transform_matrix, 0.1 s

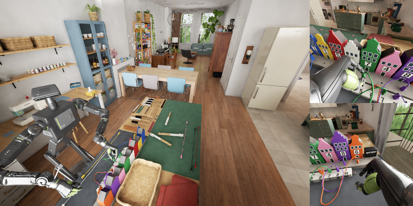R 518 -357 116, 27 55 -79, 90 -44 0, 10, tips 15 29 124, 15 64 126, 6 44 74, -10 40 66, -22 40 59. L 626 -93 126, 34 -52 -78, -82 -57 2, 0, tips 13 -36 123, 19 -57 126, 7 -45 62, -10 -43 56, -22 -42 50. Base. Camera 1186 -653 1077, -27 82 -51, 95 31 -2
right matrix: 0.346 0.899 0.270 0.518 0.708 -0.438 0.553 -0.357 0.615 0.000 -0.788 0.116; gripper: 0.010; thumb: 0.015 0.029 0.124; index: 0.015 0.064 0.126; middle: 0.006 0.044 0.074; ring: -0.010 0.040 0.066; little: -0.022 0.040 0.059
left matrix: 0.449 -0.825 0.344 0.626 -0.637 -0.565 -0.524 -0.093 0.627 0.017 -0.779 0.126; gripper: 0.000; thumb: 0.013 -0.036 0.123; index: 0.019 -0.057 0.126; middle: 0.007 -0.045 0.062; ring: -0.010 -0.043 0.056; little: -0.022 -0.042 0.050
base: 0.000 0.000 0.000

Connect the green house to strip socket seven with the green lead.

right matrix: 0.339 0.903 0.266 0.518 0.711 -0.431 0.556 -0.358 0.616 0.001 -0.788 0.116; gripper: 0.011; thumb: 0.015 0.028 0.124; middle: 0.006 0.043 0.074; ring: -0.010 0.040 0.065
left matrix: 0.446 -0.825 0.348 0.658 -0.637 -0.566 -0.524 -0.099 0.629 0.012 -0.777 0.110; thumb: 0.020 -0.059 0.114; index: 0.021 -0.031 0.113; middle: 0.007 -0.045 0.063; ring: -0.011 -0.042 0.056; little: -0.021 -0.042 0.050
